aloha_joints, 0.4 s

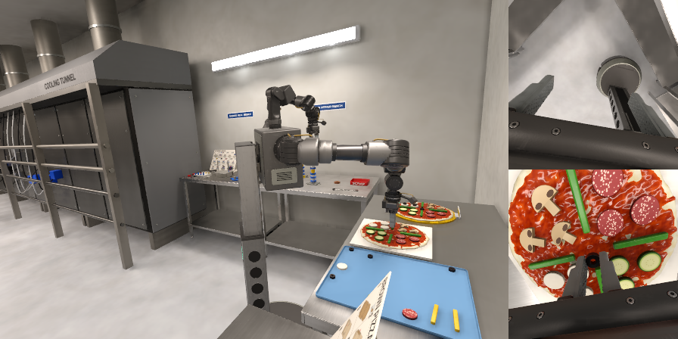R joints 87 23 -110 87 -69 -2 13, 547 -201 71, 0 0 -100, -64 -77 0, 19. L joints -11 136 21 125 -64 38 147, 378 414 411, 0 0 -100, 0 -100 0, 110. Torso joints 847. Base. Camera -178 -1303 624, 8 98 -20, 99 -10 -8
[-0.191, 2.368, 0.370, 2.174, -1.123, 0.667, 2.565, 1.00, 1.516, 0.405, -1.920, 1.513, -1.201, -0.028, 0.235, 0.17, 0.847, 0.000, 0.000, 0.000]

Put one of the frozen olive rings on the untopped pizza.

[-0.192, 2.369, 0.371, 2.174, -1.122, 0.667, 2.566, 1.00, 1.494, 0.402, -1.926, 1.494, -1.182, -0.041, 0.220, 0.16, 0.847, 0.000, 0.000, 0.000]
